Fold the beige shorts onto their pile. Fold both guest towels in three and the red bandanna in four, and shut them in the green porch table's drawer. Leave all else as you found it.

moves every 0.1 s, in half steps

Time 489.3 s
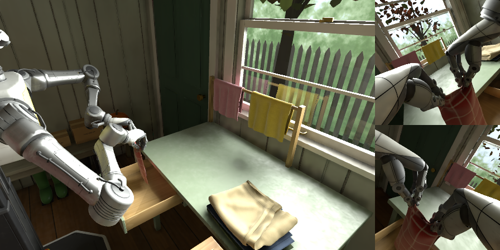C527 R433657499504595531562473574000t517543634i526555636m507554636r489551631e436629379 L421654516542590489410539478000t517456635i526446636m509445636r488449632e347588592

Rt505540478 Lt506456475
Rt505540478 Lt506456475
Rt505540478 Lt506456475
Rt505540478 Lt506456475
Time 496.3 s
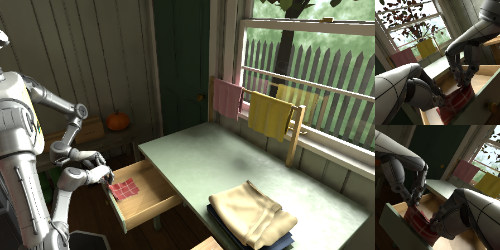C527 R393692475508594533561469573000t517543634i526555636m507554636r489551631e394649354 L381689492546589492412543480000t517456635i526446636m509445636r488449632e324642576

R518514510492500509500t505540478 L517514514494500510500t506456475
R518514510494500510500t505540478 L518512513494500510500t506456475
R518514510494500510500t505540478e534494518 L518512513494500510500t506456475
R518514510493500512500t505540478 L518512515493500512500t506456475
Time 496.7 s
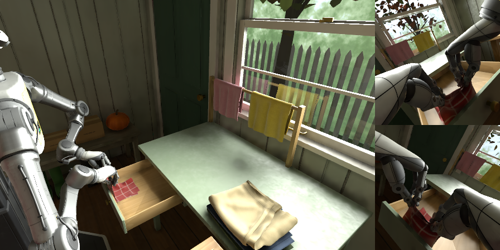C527 R397695477501596529563477575000t517543634i526555636m507554636r489551631e400649358 L385693495538592488409535478000t517456635i526446636m509445636r488449632e325638579

R519514511491500514500t505540478 L520512517490500515500t506456475
R521512512488500514500t505540478 L521510515489500517500t506456475e515468520
R521512512487500515500t505540478 L521510515490500515500t506456475e516468518
R521512512489500517500t505540478 L523510516490500515500t506456475e514470517
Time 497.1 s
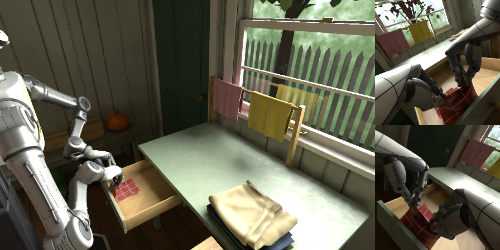C527 R400698480492597523564488576000t517543634i526555636m507554636r489551631e408647364 L389696497529594482406524476000t517456635i526446636m509445637r488449632e328633582

R524512512490500515500t505540478 L523512516490500515500t506456475e513472516
R524512512490500515500t505540478 L523512516490500515500t506456475e513472516
R522514511490500515500t505540478 L522512518490500515500t506456475e514470514
R521514512490500515500t505540478 L523512516489500517500t506456475e515470513
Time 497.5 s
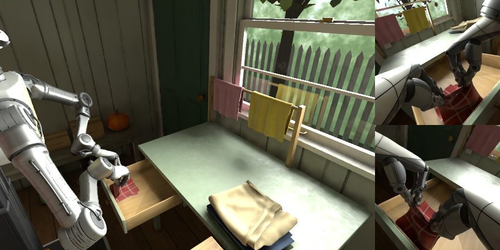C527 R405701482478596515565503576000t517543634i526555636m507554636r489551631e417645369 L394700500517595474404510475000t517455635i526446636m509445637r488449632e331627585

R521514512488500514500t505540478 L523512516489500517500t506456475e517472511
R519514511488500514500t505540478 L523514516490500515500t506456475e515476510
R521516509490500515500t505540478 L518516515491500514500t506456475e515480507
R521516509490500515500t505540478 L518518515491500514500t506456475e517480504
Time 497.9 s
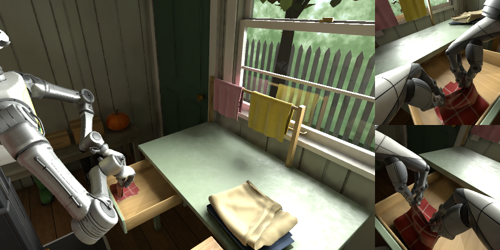C527 R409705485468594507564516575000t517543634i526555636m507554636r489551631e424642375 L399703503506594467403497474000t517455635i526446636m509445637r488449632e334623586

R521518509491500514500t505540478 L520520514490500515500t506456475e517482501
R521520509491500514500t505540478 L521520515490500515500t506456475e518482500
R519520511490500515500t505540478 L521520515491498514500t506456475e521482499
R518520510490498515500t505540478 L518520515491498514500t506456475e523482498
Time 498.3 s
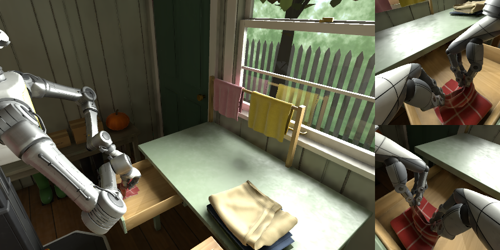C527 R413709487457590501562528574000t517544634i526555636m507554636r489551631e429639381 L403708506496592460404485475000t518455635i526446636m509445637r488449632e338620586

R518520510491498514500t505540478 L517520514491500514500t506456475e524482496
R518518510490500512500t505540478 L515520513491500514500t506456475e528482495
R518516507490500512500t505540478 L514516512491500514500t506456475
R515514504491500514500t505540478 L512514510490500515500t506456475
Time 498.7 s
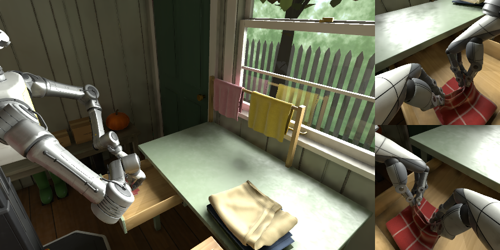C527 R416713489448585495558539572000t517544634i526555636m507554637r489551631e434636388 L406713508486588454407473476000t518455635i526446636m509444637r488449632e344616585

R512510505491500514500t505540477m498485491 L511510509491500514500t506456475
R506506502494500508500t505540477 L508504506495500509500t506457475
R500500500497500503500t505540478 Lt506457475
R498498499t505540478 Lt506457475
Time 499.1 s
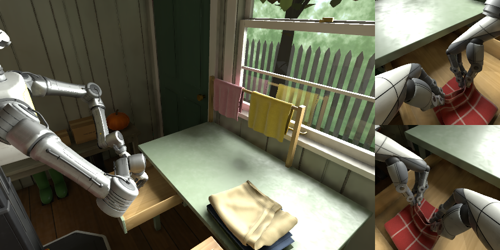C527 R418715490442581491555546570000t517544634i526555636m508554636r489551631e437634391 L408714508480584450409466478000t518455635i526446636m509444637r488449632e348613584

Rt505540478 L496498502t506457475
Rt505540478 Lt506457475
R501502498499500502500t505540478 L500500503499500502500t506457475
R501504498497500503500t505540478 L500502503497500503500t506457475
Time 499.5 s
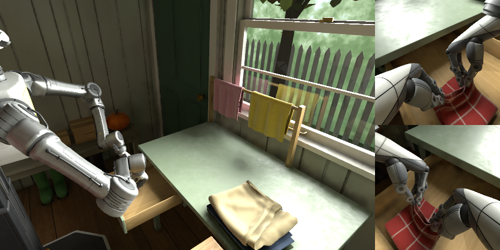C527 R418715490442581491555546570000t517544634i526555636m508554636r489551631e437634391 L408714508480585450409466478000t518455635i526446636m509444637r488449632e348613584

R501504498497500503500t505540478 L502504501497500503500t506457475
R503502500497500503500t505540478 L503504503497500503500t506457476
Rt504532484i494480490m497490493r500502500 Lt504466482i494519490m497512493r500498500
R501500498t502517495i497490496m498495497r500503500 Lt502481493i496510496m497507496
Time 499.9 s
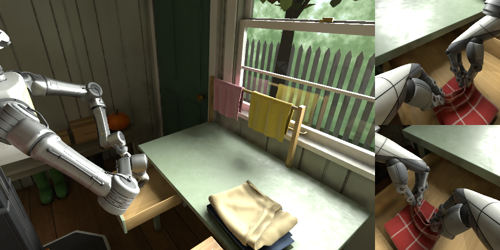C527 R418715490440579490554549569000t517544634i526555636m507554637r489551631e437634393 L409715509478583449410463479000t518455635i526445636m508444637r488448632e350612583

R501500498t500501500i499505501m499504499r500508500 L499498504t500499499i499499499m498500498r500494500
R502498501i499500499m500501498r500504500 Li499501499m499502498r500497500
Rt499497500i498504499m500504498r500505500 L500498503t500502499i499499499m500498498r500495500
R502498501t500499500i499499498m500501499r500501500 L502496501t500500499i499501499m500500499r500499500
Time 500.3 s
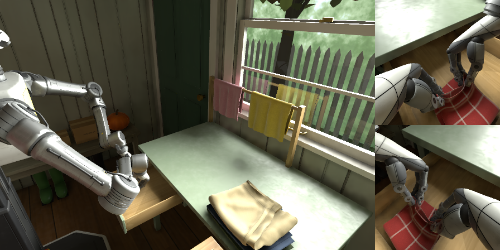C527 R419715490440580490554549569000t517544634i525559636m506557635r489557631e438633393 L409715509478583449410463478000t517456635i525442636m506444636r488444632e350612583

R502496501t499496500i499503498m500504500r500504500 Lt500503499i499497498m500496499r500496500
R502496501t500498500i500501500m500502501r500502500 L500496500i500498499m500498500r500498500
R502498501t499495500i500504501m500505501r500505500 L502498501t499506500i500494500m500495501r500495500
R502498501t500498500i500502501m500502500r500502500 L503498503t499503501i500496501
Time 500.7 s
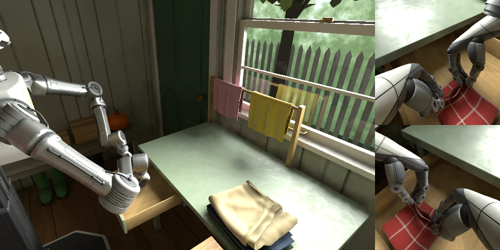C527 R420715490440580490554549569006t517539634i525562635m506562636r489562631e438633393 L410715510478583449410463478004t517460634i524439635m506440635r488439631e350611583

R505498504t499496500i500504500m500504500r500505500 L506498502t499505501i500495501m500494501r500494500
R509498508500500497500t500499500i500501500m500501500r500501500 L509498505501500498500t500501500i500499500m500497500r500497500
R514498509501500496500t499497500i500503500m500503500r500504500 L514498509503500497500t499504500i500496500m500495500r500495500
R515496510504500495500t500499500i500501500m500501500r500501500 L515498510503500497500t500501500i501500500m500500499r501500500
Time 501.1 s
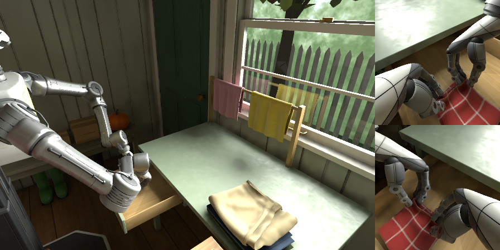C527 R422715492441580490554548569012t516536634i524565636m506565635r489565631e438633394 L412715511479584449409464478013t516464634i524435635m506434635r488434631e351611583

R515496510t499496500i500504500m500504500r500504500 L515498510501500496500t499503500i500497500m500497500r500497500
R517498511503500497500t500499500i500501500m500501500r500501500 L518498510501498496500t500501500i500499500m500499500r500499500
R517498511501500496500t499497500i500503500m500503500r500503500 L517498511503498497500t499504500i500495500m500496500r500496500
R515498510501500496500t500499500i500501500m500501500r500501500 L515498510503500497500t500501500i500499500m500499500r500499500
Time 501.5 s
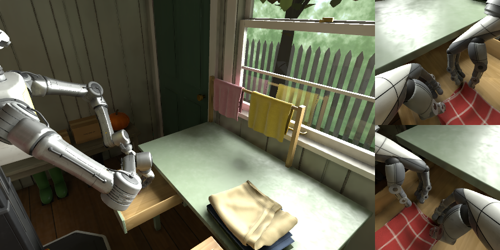C527 R426715494443582492555545570018t516534634i524568636m507568635r489568631e439633396 L416715513481585450409466477019t516467635i525432635m506432635r489431631e351611582

R513498506503500497500t499496500i500504500m500504500r500504500 L512498507503500497500t499504500i500496500m500497500r500496500
R509498505503500497500t499494500i500506500m500506500r500506500 L509496505504500495500t499506499i500494500m500494500r500494500
R504490501504500493500t499491500i500509500m500509500r500509500e504494498 L503488503504500493500t499509499i500491500m500491500r500491500
R500478497506500490500 L497480500505500491500t499507500
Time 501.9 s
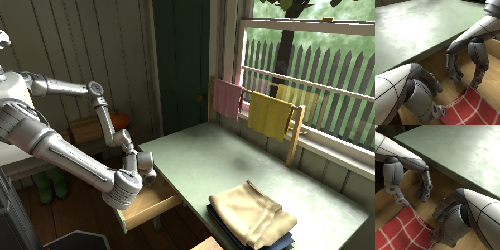C527 R429715496446584493557542571032t515527635i524575636m507575635r489575631e439632396 L419714515484586452407470477032t515474634i525425635m506425635r489424631e351611583

R498468493506500490500 L494470501506500490500e488494511
R496464492506500490500 L494464498506500490500
R498460493508500491500 L496460499506500490500
R499456492508500491500 L496458499506500490500
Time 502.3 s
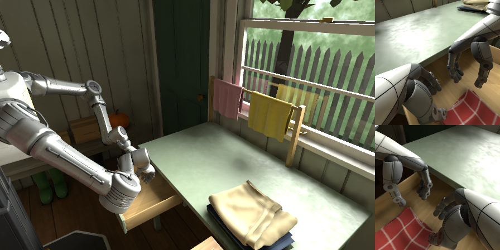C527 R429707494453588498560534573039t514523634i525578636m507578635r489579631e439630391 L418707515491590457406479475040t514478634i525422635m506421635r489421631e347610586

R499454492506500490500 L494456498506500490500
R498456493506500490500 L493454499506500490500
R498458493506500490500 L493456499506500490500e494482510
R498460493506500490500 L494462501506500490500
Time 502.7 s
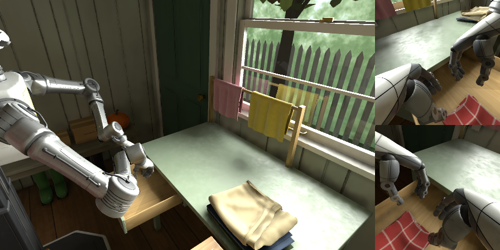C527 R430698493460592502562525574039t514523634i525578636m507578635r489579631e439628385 L418698515498592461404487474040t514478634i525421635m506421635r489421631e345607589

R497466495508498491500 L496468499506500490500
R495474496506498492500 L494474498505500491500
R498484496504500495500 L496484499505500494500
R498494499
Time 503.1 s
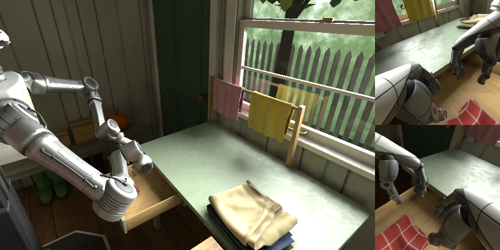C527 R430693492466594506563518575039t514523634i525578636m507578635r489579631e438628382 L417692515504594465404494474040t514478634i525421635m506421635r489421631e343606590

hold
hold
hold
hold
R496498499
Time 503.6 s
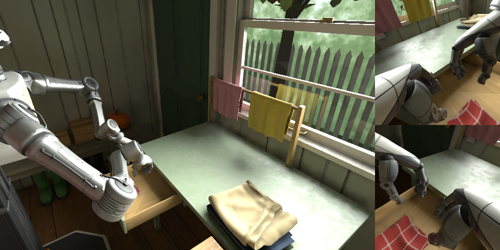C527 R430692492466594506563518575039t514523634i525578636m507578635r489579631e438628382 L417692515504594466404495474040t514478634i525421635m506421635r489421631e343606590

R494498498
hold
hold
R497498500
hold
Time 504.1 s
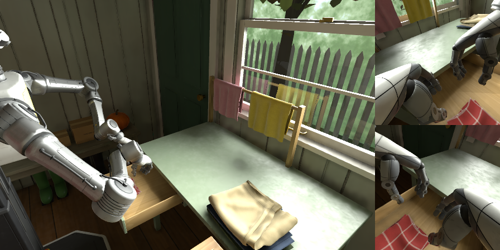C527 R429692492466594506563518575039t514523634i525578636m507578635r489579631e438628381 L417692515504594466404495474040t514478634i525421635m506421635r489421631e343606590

R497496500500500497500 L500496500501502498500
R502488501500494484500t500499500i500501500m500501500r500501500 L499488504512506495500
R505480504502486473500 L499480510523512491500i500499500m500499500r500499500
R509470505504484467500 L500472513530514489500e524464499
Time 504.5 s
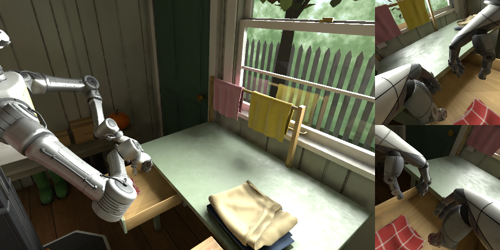C527 R431690493478597505560509579040t514523634i525579636m507579635r489580631e438628382 L418690517507597476402502479040t514478634i525421635m506421635r489420632e344604590

R512466505504484467500 L500466518530514489500t500501500i500499500m500499500
R513462506503484466500t500499500i500501500m500501500r500501500 L501460521530514489500
R515458507503482466500e513482506 L501460524532514490500i500499500m500499500r500499500
R518458507503482466500t500499500e515480504 L499458526532514490500
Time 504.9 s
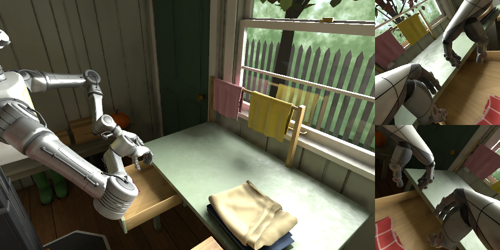C527 R435681494503600507550492586042t514522634i525580636m507580635r489581631e439626382 L419681523514599498401514492042t514478634i525420635m507420635r489419632e348595590

R518458507503484469500e513484503 L501458527529514490500t500501500
R518458507503484469500t500499500i500501500m500501500r500501500e510486503 L503458528529514490500
R519458508504484467500e509486502 L503460528530514489500i500499500m500499500r500499500
R518462510503484466500t500499500 L503464528532514487500
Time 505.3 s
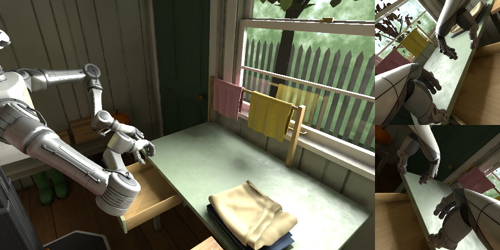C527 R441672496526596511536480591043t514521634i525581636m507581636r489581631e441623382 L420673530523596518403523506044t514479634i525419635m507419635r489418632e350587591

R516470508501484467500t500499500 L502468525532514490500t500501500e510468498
R517476511499484470500 L505474525528512495500e515462494
R517480514495486475500t500499500i500501500m500501500r500501500 L507480526527512496500
R517482514492488478500 L508484528525512498500
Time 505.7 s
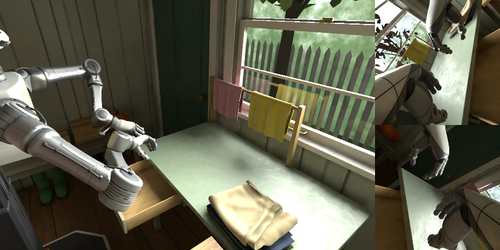C527 R446667499544589513520476595045t514520634i525581636m507582636r489582631e443620384 L422667536530589535405524521045t514480634i525419635m507419635r489418632e352580591

R518482515491488477500 L510482529524514499500i500499500m500499500r500499500
R518482515491486477500t500499500 L508482530524514499500
R517482514491486477500 L507484529525512498500t500501500e499484502
R518484515491488477500 L510484529525512498500e497488503
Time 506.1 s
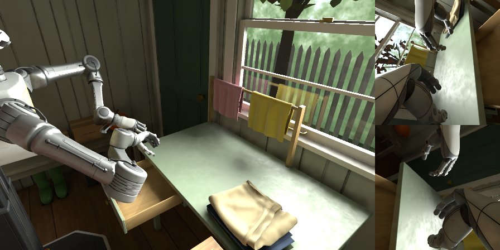C527 R451663502558580512507480598046t513520634i525582636m507582636r489582631e446616388 L424664543535580548408520534046t513480634i525418635m507418635r489417631e352574591

R520484517491488477500i500501500r500501500 L508484530525514498500e489494509
R520484514492486475500 L510484532525514498500e484500513
R520486514492486475500t500499500m500501500 L508486530525512498500t500501500i500499500r500499500e483508512
R520488514491486477500 L510488529525512498500e489504509
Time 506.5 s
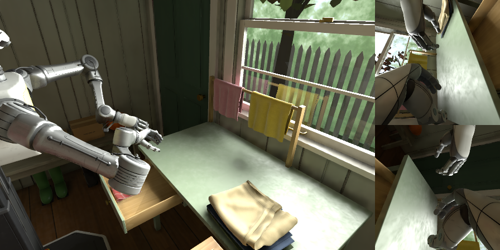C527 R456660506571569514494487599047t513519634i525583636m507583636r489583631e449613391 L427660551542570558412513546047t513481634i525417635m507418635r489417631e349574593

R520486514492486478500 L513488529525512498500m500499500e491500508
R520488514492488478500 L513488529525514498500e492496506
R520488514491488477500t500499500i500501500r500501500 L511488527524514499500e489498507
R520488514491486477500 L512488526524514496500
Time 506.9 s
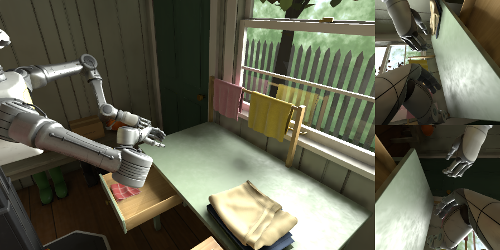C527 R461657509580557517482495598048t513519634i525583636m507583636r489584631e451609395 L430658557549558566418504557048t513481634i525417635m507417635r489416631e346573594

R518494513491486477500m500501500 L512492523524512496500t500501500r500499500e496506505
R519494511491488477500 L513494522525512498500e499506502
R518494513491488477500 L515494520525512498500i500499500m500499500e499508502
R518496513490490478500 L516496518526510501500e507506498
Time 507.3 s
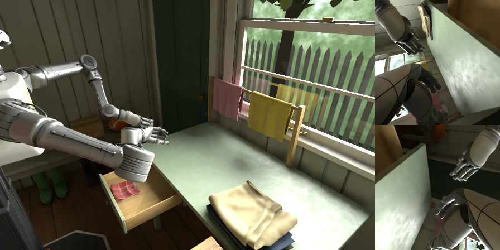C527 R466656512587544521474506596049t513518634i525583636m507584636r489584631e452607397 L434656562556544571423494564049t513482634i525417635m507416635r489416631e345574595

R517498511487490478500 L515500513526508503500e509510495
R517500511485492477500 L517500511527508505500e511512493
R517502511485492477500t500499500i500501500m500501500r500501500 L516502508526508506500t500501500r500499500
R517500511484494479500 L516502508526508506500
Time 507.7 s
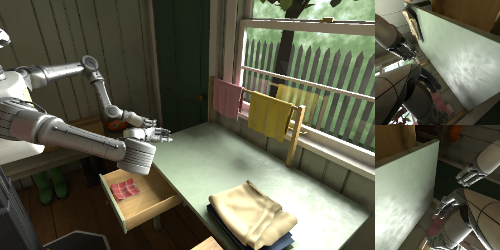C527 R470656515592532523470520593050t513518634i525584636m507584636r489584631e454604402 L438656565558533574427480566050t513482634i525416635m507416636r489415631e348575593

R515502510484494479500 L515502510527508505500i500499500m500499500e520508488
R515500510482492477500 L517500511527506505500e507520495
R515502510482492477500t500499500i500501500r500501500 L515502510525506505500t500501500e507522495
R517498511485494477500 L515500510526506503500e512510492
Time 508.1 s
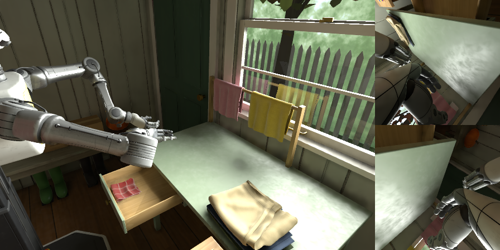C527 R474656517595518525470538587052t513517634i525585636m507585636r489585631e455601407 L442657568562518577432463563051t513483634i525415635m507415636r489415631e350577592

R515502510485494477500m500501500 L515500510527508505500i500499500r500499500e517502488
R515500510484492479500 L515500510527508505500e513508490
R515502510484492479500t500499500 L515502510527508505500e508516494
R515500510484494479500 L514502512527506505500e508514494
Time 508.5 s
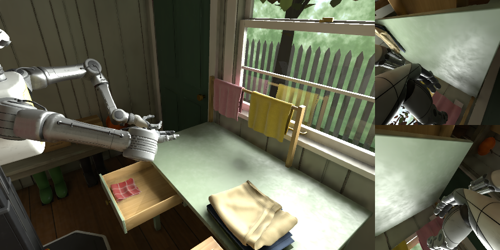C527 R478656520596506528473551582053t513517634i525585636m507586636r489586631e456599412 L446657570565506576437449559052t513483634i525415635m507415636r489414631e353579590

R515500510484494479500i500501500r500501500 L514500512526506506500t500501500m500499500e513510490
R514500509484494479500 L515500510526506506500e513506490
R516500508485494477500 L514500509527508505500i500499500r500499500e509514492
R516502506484492479500 L514500512526508503500e509512492
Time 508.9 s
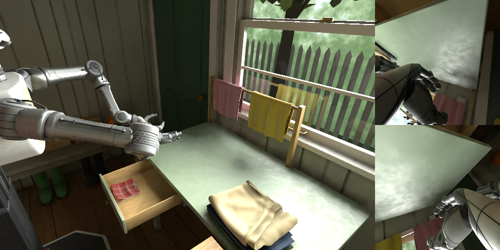C527 R482656522594492533480566572054t513516634i525586636m507586636r489586631e456598417 L450657573570493571443434549054t513484634i525414635m507414636r489414631e355581589

R515500507484492479500t500499500m500501500 L512500510525506505500t500501500e509514492
R512504510483496480500 L512504507525504508500e505522494
R512504510483498483500i500501500r500501500 L513506506525504508500m500499500e506524492
R509504511483498483500 L513506506525504508500e513518487
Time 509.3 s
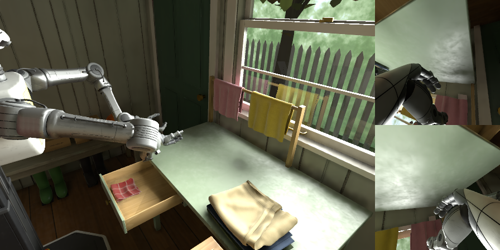C527 R485657525591483538488577563055t513515634i525586636m507586636r489587631e456596421 L454657575573483567448423537055t513485634i525414635m507414636r488413631e356584587

R509508511481498482500t500499500m500501500 L513508506524502509500i500499500r500499500e518512484
R511510512481498482500 L513510503524502509500e520518483
R508512512481498482500i500501500r500501500 L516510503524502509500t500501500m500499500e512526486
R510510513481498482500 L516512503524502509500
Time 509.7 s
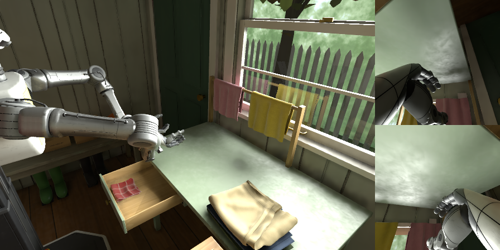C527 R488659528587476543499586551056t513515634i525587636m507587636r489588631e455596428 L458660576575477562454414523056t513485634i525413635m507413636r488412631e359588584

R507512514483498483500 L513512503524502509500i500499500r500499500
R508512512483498483500 L513512503524502509500e514522483
R507512511482498485500t500499500i500501500m500501500 L514510502524502509500t500501500e509530486
R507512511480498483500e491500536 L514512502524502509500e511526483
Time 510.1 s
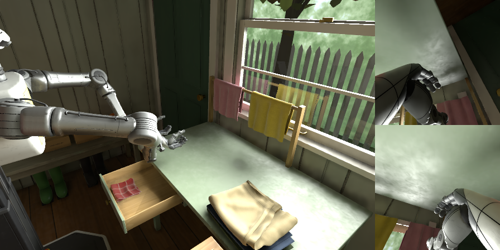C527 R490662531583471548509592539057t513514634i525588636m507588636r489588631e454597434 L461663576578471556461408508057t513486634i525412635m507412636r488412631e362592581

R507510511481498482500r500501500e489502538 L512512502524502509500m500499500e513524482
R507508511483498483500 L509510502524502509500e511522483
R506508508483498483500t500499500 L510508501524502509500t500501500i500499500r500499500e511522483
R505506507481498482500 L507506501524502509500e510520485
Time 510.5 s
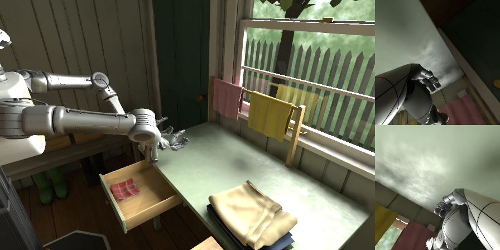C527 R491665533578467554522594527058t512514634i525588636m507588636r489589631e452597441 L464665576581468549467406491058t512487634i525412635m507412635r488411631e364596578

R505504504483498483500 L504504501522502508500e505520488
R500502503489500491500 L503502500515502504500
hold
R496498499500500500500
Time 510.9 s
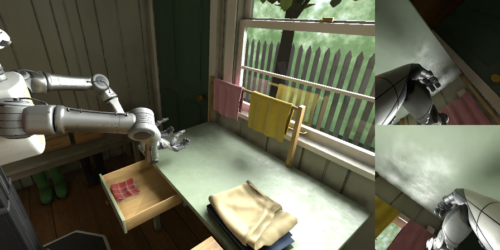C527 R492665534575466556527594520059t512513634i525588636m507588636r489589631e451597444 L465666576582466545470406483059t512487634i525412635m507412635r488411631e365598577

hold
hold
hold
B504500500
B510500500
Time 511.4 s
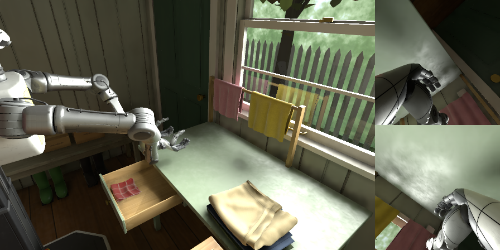C527 R492665534575466556527594521059t512513634i525588636m507588636r489589631e451597444 L465665577582466545470406484059t512487634i525412635m507412635r488411631e365598577

B517499500
B524499500
B530499499
B535498499
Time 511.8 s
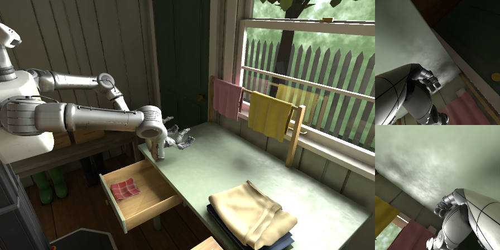C527 R501665539575466556527594521059t512513634i525588636m507588636r489589631e459597449 L474666582582466545470406484059t512487634i525412635m507412635r488411631e374598582

B540498500
B544498500
B547498499
B548498499
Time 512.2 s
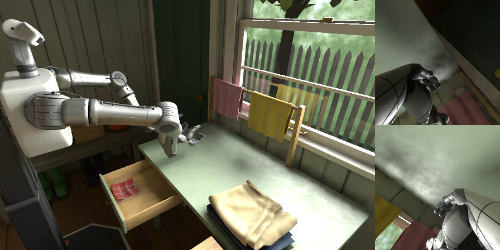C527 R517665548575466556527594520059t512513634i525588636m507588636r489589631e476597458 L490666591583466545470406484059t512487634i525412635m507412635r488411631e390598591

B549498499
R497496497 L496496499 B549498500
B547498500
B545498499
